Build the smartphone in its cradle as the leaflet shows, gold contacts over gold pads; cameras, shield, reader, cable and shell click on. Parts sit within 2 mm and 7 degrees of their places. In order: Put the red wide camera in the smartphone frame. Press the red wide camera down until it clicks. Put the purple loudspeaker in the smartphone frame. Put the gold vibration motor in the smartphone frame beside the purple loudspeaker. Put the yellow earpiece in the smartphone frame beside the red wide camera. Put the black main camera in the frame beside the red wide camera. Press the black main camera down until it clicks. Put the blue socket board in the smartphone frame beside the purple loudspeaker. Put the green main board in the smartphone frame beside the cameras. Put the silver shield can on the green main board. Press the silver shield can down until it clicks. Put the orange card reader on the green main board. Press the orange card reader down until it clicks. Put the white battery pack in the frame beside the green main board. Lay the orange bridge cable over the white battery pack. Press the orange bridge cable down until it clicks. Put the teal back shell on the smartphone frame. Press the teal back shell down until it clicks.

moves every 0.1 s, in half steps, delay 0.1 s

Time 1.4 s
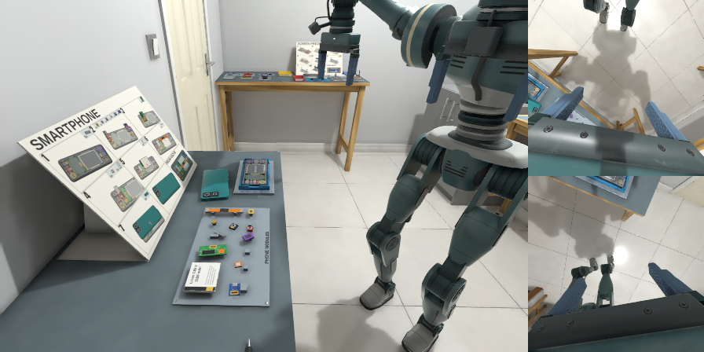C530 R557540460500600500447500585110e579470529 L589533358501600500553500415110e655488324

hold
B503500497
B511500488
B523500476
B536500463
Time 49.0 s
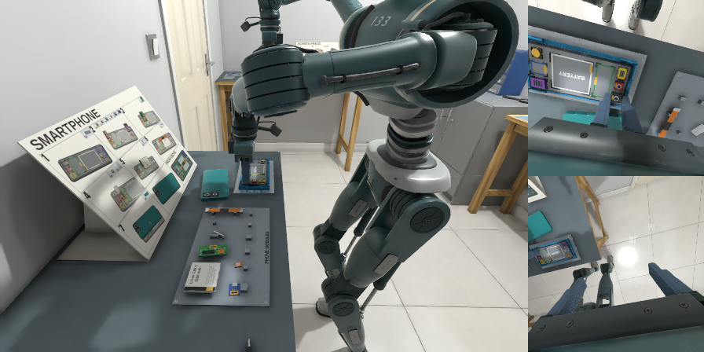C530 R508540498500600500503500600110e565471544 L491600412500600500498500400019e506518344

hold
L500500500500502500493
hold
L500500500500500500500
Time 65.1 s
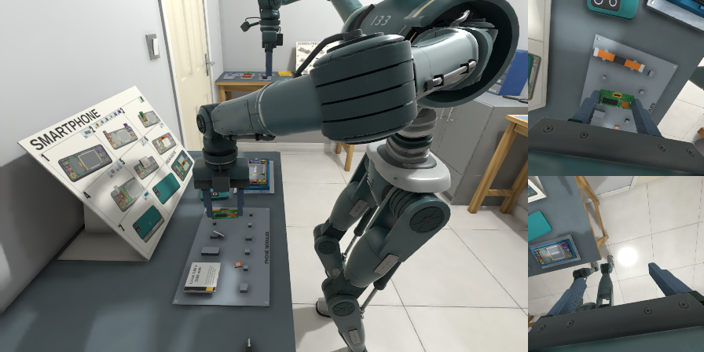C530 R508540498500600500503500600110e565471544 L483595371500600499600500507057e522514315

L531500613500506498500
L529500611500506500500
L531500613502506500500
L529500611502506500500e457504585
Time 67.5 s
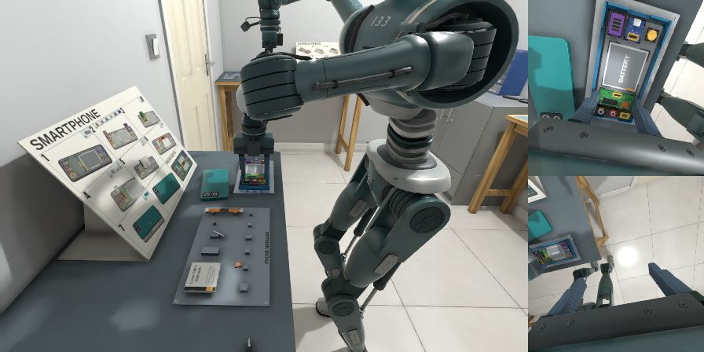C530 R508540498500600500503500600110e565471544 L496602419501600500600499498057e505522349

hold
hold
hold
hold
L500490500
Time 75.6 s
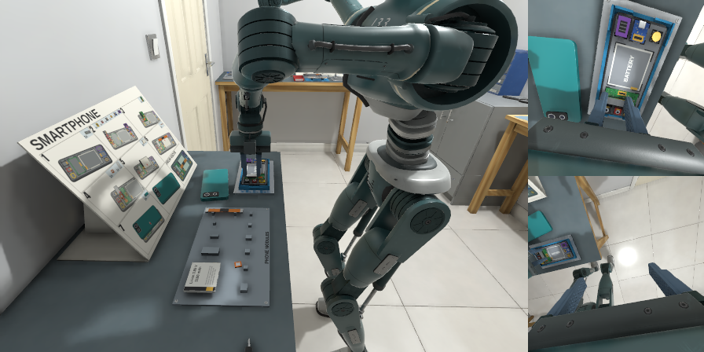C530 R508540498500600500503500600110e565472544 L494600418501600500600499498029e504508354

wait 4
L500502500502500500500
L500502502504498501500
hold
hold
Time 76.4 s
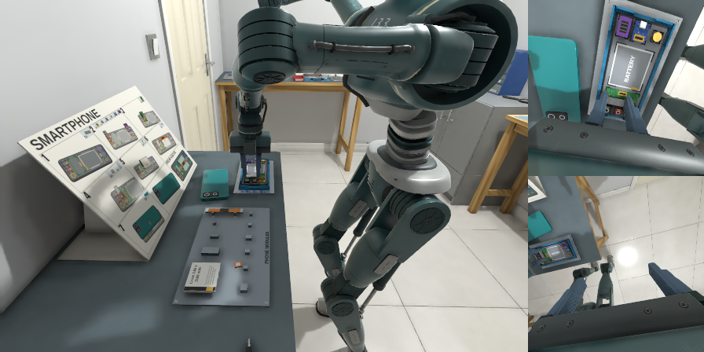C530 R508540498500600500503500600110e565472544 L494600419501600502600499499029e504508353

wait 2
L500502500
hold
L500504500
L500506500
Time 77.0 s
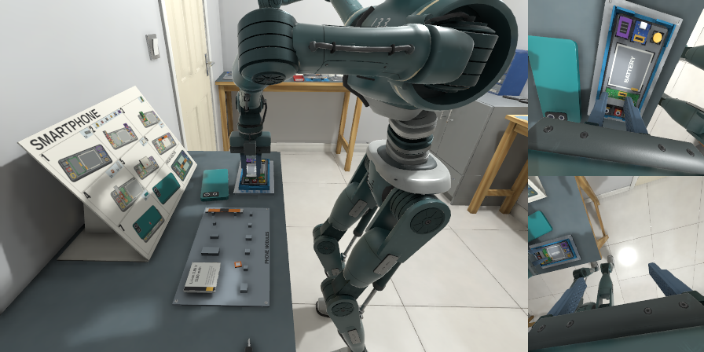C530 R508540498500600500503500600110e565472544 L494601419501600502600499499029e504508353

hold
hold
hold
L500502500500500500510
L500502500500500500504
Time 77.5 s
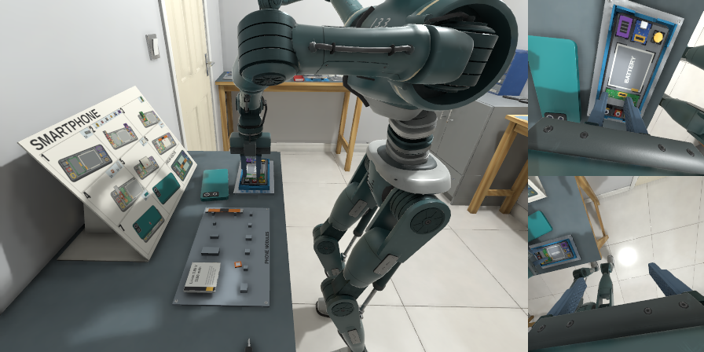C530 R508540498500600500503500600110e565472544 L494601419501600502600499499029e504509353

hold
hold
L500500500
L500496500
L500492498
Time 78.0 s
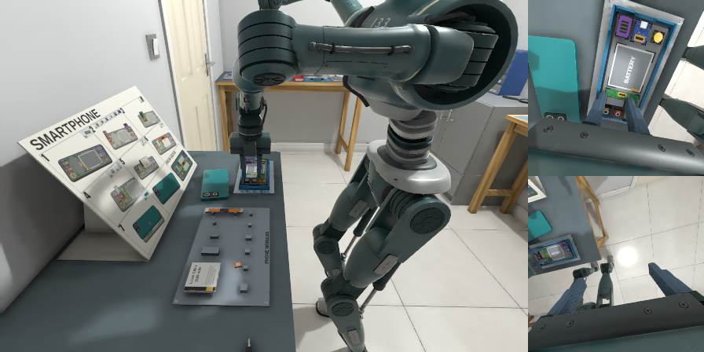C530 R508540498500600500503500600110e565472544 L494601419501600502600499499033e504509353

L499492496498502500500
L500496492
hold
hold
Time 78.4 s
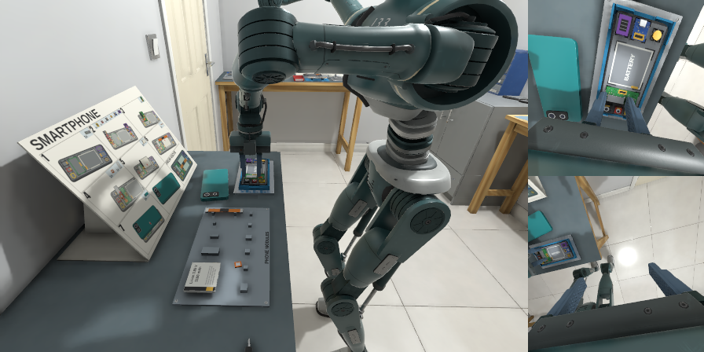C530 R508540498500600500503500600110e565472544 L494600417501600501600499498033e504508352

hold
L500500500500500500481
hold
hold
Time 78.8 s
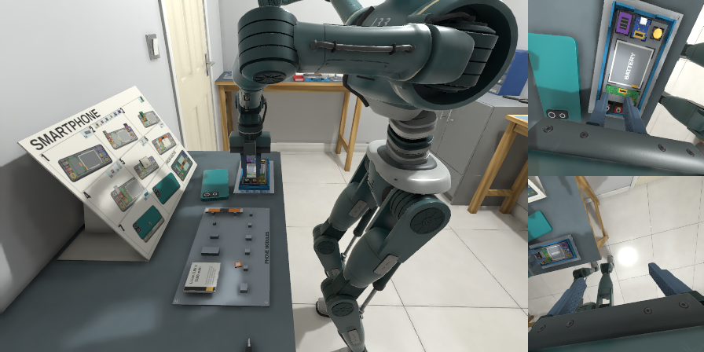C530 R508540498500600500503500600110e565472544 L494600417501600501600499498018e504508352

hold
L500502500
L500506500
L500512500
L500516500
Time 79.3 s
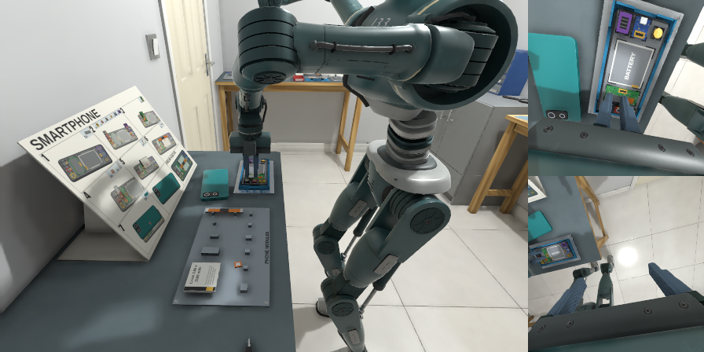C530 R508540498500600500503500600110e565472544 L494601417501600501600499498014e504508353

L500522500
L500528500
L500532500
hold
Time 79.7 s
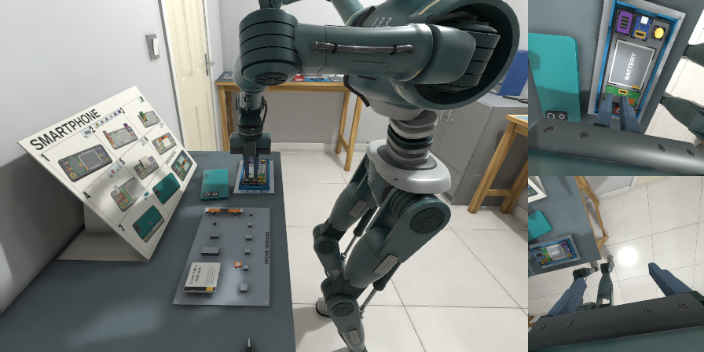C530 R508540498500600500503500600110e565471544 L494601417500600501600500498014e504509353

hold
hold
L500508500
L500488498e501486496
L499472484e504474480
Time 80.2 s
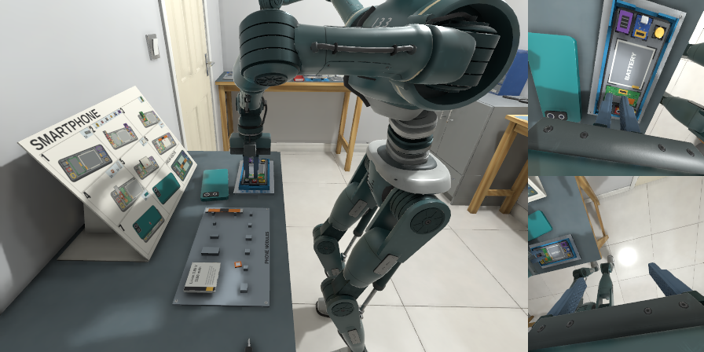C530 R508540498500600500503500600110e565471544 L494601417501600501600499498014e504508353

Re500496500 L498460463500498500506e510466463
L496474432500494500500
L496490407498492500500
L495498392498490500500
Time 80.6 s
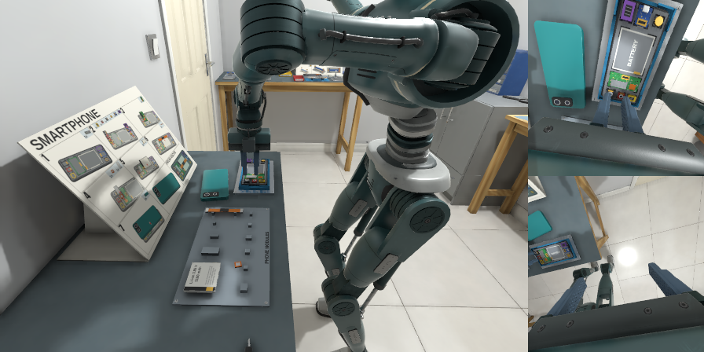C530 R508540498500600499503501600110e565471544 L493595407501600501600499501020e507503341

L495502392500492500500
L497502393500492500500
L497500393498492500500
L494500394498490500500e556512420
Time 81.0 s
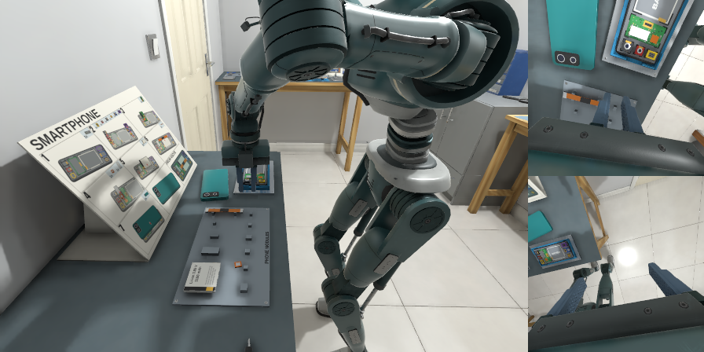C530 R508540498500600499503501600110e565471544 L492595385501600500600499507020e517502322

L494500394498490500500
L495502392498492500500e568520425
L495500392500492502500e572520432
L495502390500490500500
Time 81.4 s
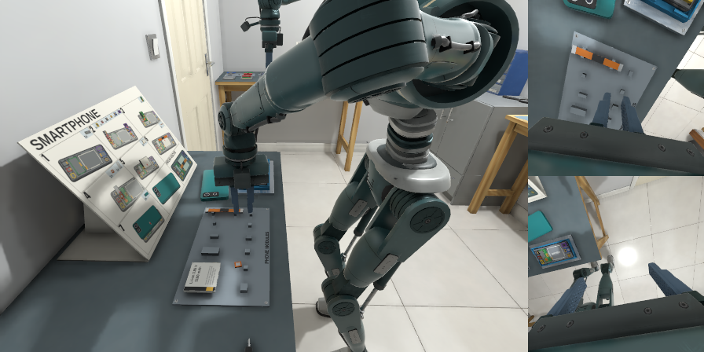C530 R508540498500600499503501600110e565471544 L491595366501600500599499513020e527505310

L494502394498492500500
L496512413498494500500
L498528434498494500500
L499540465
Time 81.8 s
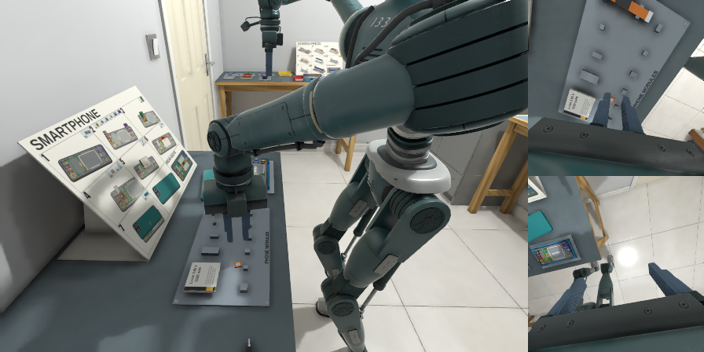C530 R508540498500600499503501600110e565471544 L490596345501600500598499519020e540508300

L499542487e496522499
L498530500e494518501
Le498508500
hold
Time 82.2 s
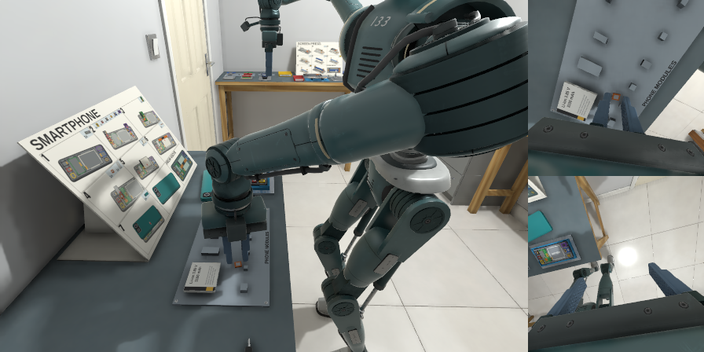C530 R508540498500600500503500600110e565471544 L490604340501600499598499520020e540512299

hold
hold
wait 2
L502506500502500502503
L502512502
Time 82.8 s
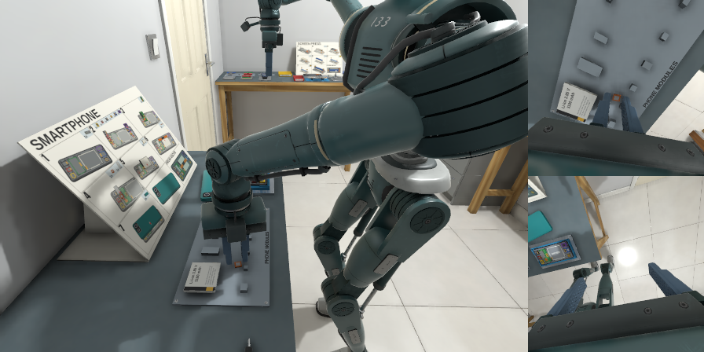C530 R508540498500600500503500600110e565471544 L490604340500600499598500520021e540512299

L502516500502500500500
L500514502
hold
hold
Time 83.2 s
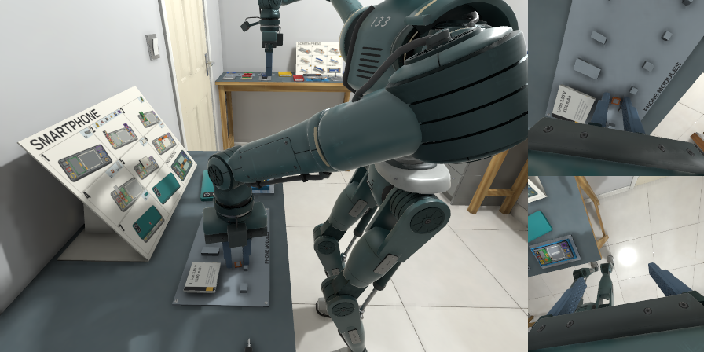C530 R508540498500600500503500600110e565471544 L490607340500600500598500520023e540513299

hold
L500500498500500500487
hold
L500500500
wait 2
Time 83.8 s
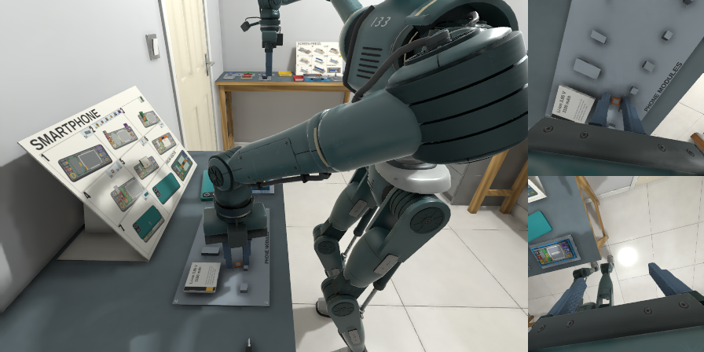C530 R508540498500600500503500600110e565471544 L490607340500600500598500520023e540513299

hold
hold
hold
L500500500500500500497
L500500500500500500497
L500500500500500500497
L500500500500500500506
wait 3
L500492500
L500480500
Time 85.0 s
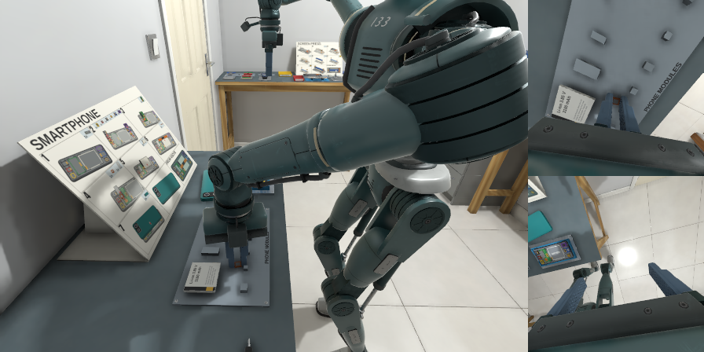C530 R508540498500600500503500600110e565471544 L490606340500600500598500520013e540513299

L500464500
L501454504
L505454534500502500500
L508464565500504500500
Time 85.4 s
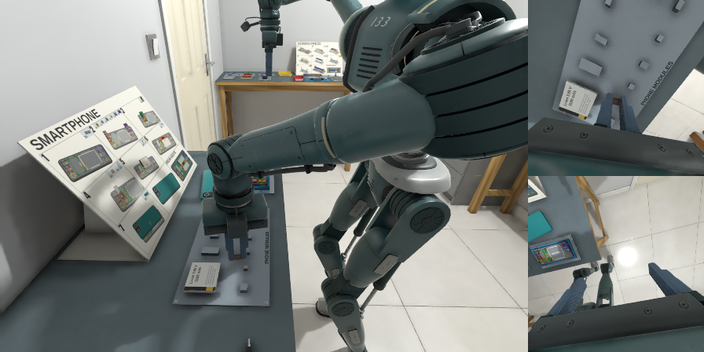C530 R508540498500600500503500600110e565471544 L490600341500600500598500520013e542511298

L511480590500508500500
L512492605500510500500e440492540
L513500609500510498500e432494551
L515502610500508498500e430496558
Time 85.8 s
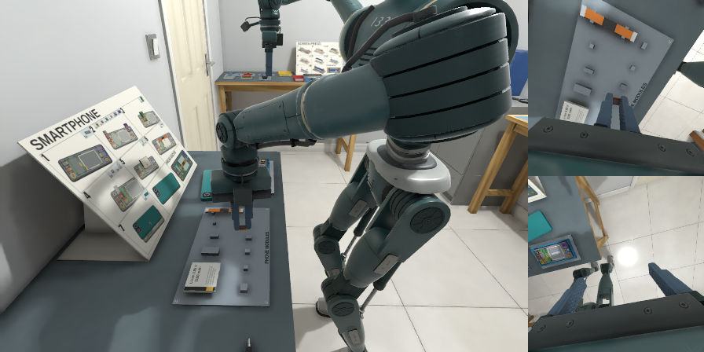C530 R508540498500600500503500600110e565471544 L493595360500600500599500514013e531509306

L515502610500508498500
L515500610500508500500
L513500609502510500500
L515500610502510500500
